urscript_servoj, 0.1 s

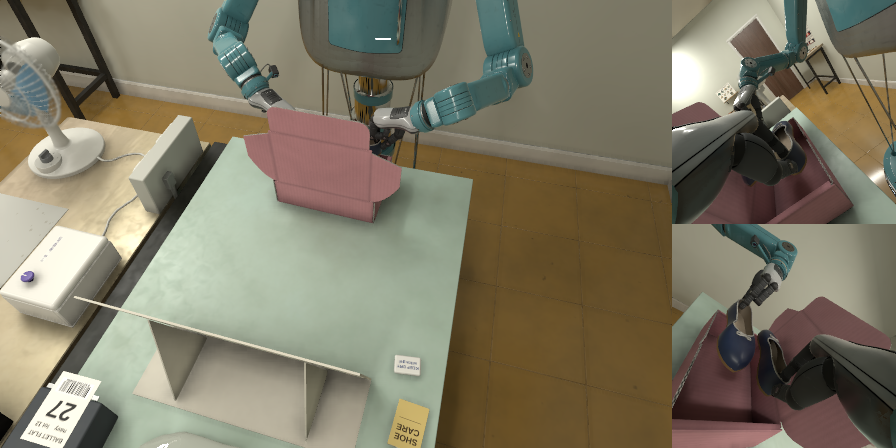R joints 25 29 -29 107 58 -55 -29, 476 -85 138, 23 27 -94, 47 81 35, 0, tips 15 39 123, 17 51 125, 6 45 63. L joints 32 26 -25 95 82 -87 -56, 416 111 137, -9 -25 -96, 0 97 -25, 0, tips 15 -39 124, 17 -51 125, 6 -45 63. Torso joints 369. Base. Camera 1227 261 850, -60 -20 -78, -28 96 -3
servoj([0.4278, 0.5066, -0.5139, 1.8734, 1.0093, -0.9518, -0.4981]) # right
rq_move(255) # right
set_thumb([0.015, 0.039, 0.123]) # right
set_index([0.017, 0.051, 0.125]) # right
set_middle([0.006, 0.045, 0.063]) # right
servoj([0.5512, 0.4552, -0.4293, 1.6595, 1.4388, -1.5115, -0.9825]) # left
rq_move(255) # left
set_thumb([0.015, -0.039, 0.124]) # left
set_index([0.017, -0.051, 0.125]) # left
set_middle([0.006, -0.045, 0.063]) # left
set_torso([0.369])
set_base([0.000, 0.000, 0.0000])

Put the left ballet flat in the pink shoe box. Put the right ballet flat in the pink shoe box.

servoj([0.4578, 0.4395, -0.5617, 1.8259, 0.9332, -0.9452, -0.4768]) # right
set_thumb([0.023, 0.064, 0.112]) # right
set_index([0.022, 0.026, 0.112]) # right
set_middle([0.006, 0.044, 0.063]) # right
servoj([0.5766, 0.3856, -0.4876, 1.6238, 1.3730, -1.4708, -0.9620]) # left
set_thumb([0.020, -0.065, 0.112]) # left
set_index([0.022, -0.025, 0.111]) # left
